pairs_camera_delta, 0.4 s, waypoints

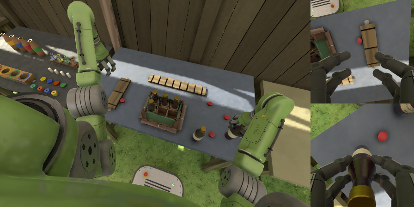R 426 136 684, 0 52 85, -69 -62 38, 30, tips 19 -23 146, 18 23 146, -18 22 146, -18 -23 146. L -255 -173 680, 1 52 86, -86 -44 27, 42, tips 19 29 147, 18 -29 147, -18 -29 147, -18 29 146. Base. Camera 803, 0 -52 -85

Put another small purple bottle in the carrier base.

R: position x=-76 y=-70 z=+11 rotation rx=-0.3 ry=-3.9 rz=-6.7 grip=-14 thumb thumb_x=-1 thumb_y=+23 thumb_z=-9 index index_x=+0 index_y=-33 index_z=-15 middle middle_x=+0 middle_y=-33 middle_z=-15 ring ring_x=+0 ring_y=+32 ring_z=-14 | L: position x=-1 y=+0 z=+1 rotation rx=+0.0 ry=+0.1 rz=+0.0 grip=+1 thumb thumb_x=+0 thumb_y=+0 thumb_z=+0 index index_x=+0 index_y=+0 index_z=+0 middle middle_x=+0 middle_y=-1 middle_z=+0 ring ring_x=+0 ring_y=+0 ring_z=+0 | base forward=+0 left=+0 turn_left=+0.0
